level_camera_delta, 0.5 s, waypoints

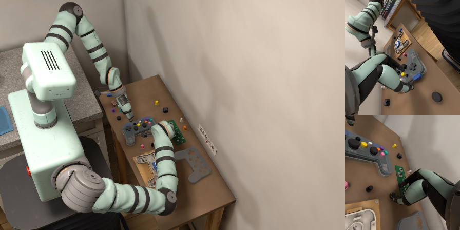R 18 1411 1000, 0 100 0, 33 0 94, 16, tips 12 19 105, 13 60 106, 5 36 62. L -157 1384 1096, 11 99 7, -60 1 80, 25, tips 13 -12 105, 12 -64 106, 5 -36 62. Base. Camera 1452, 2 78 63, 100 -3 0

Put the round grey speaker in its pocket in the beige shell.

R501501499500500500501t500499499i500500499m500500500 L424519624491488511497t500497500i500500499m500500500 B500500500
